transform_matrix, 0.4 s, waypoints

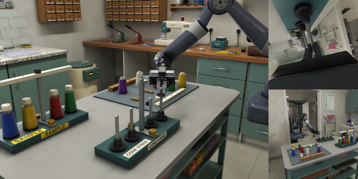R 447 372 951, -43 79 -43, -88 -47 0, 11. Base. Camera -32 1207 1274, 56 -77 -31, -81 -59 -1
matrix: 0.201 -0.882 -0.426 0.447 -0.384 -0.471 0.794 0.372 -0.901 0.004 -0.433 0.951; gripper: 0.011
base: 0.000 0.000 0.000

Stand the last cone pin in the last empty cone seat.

matrix: 0.200 -0.882 -0.426 0.447 -0.385 -0.471 0.794 0.372 -0.901 0.005 -0.434 0.946; gripper: 0.000
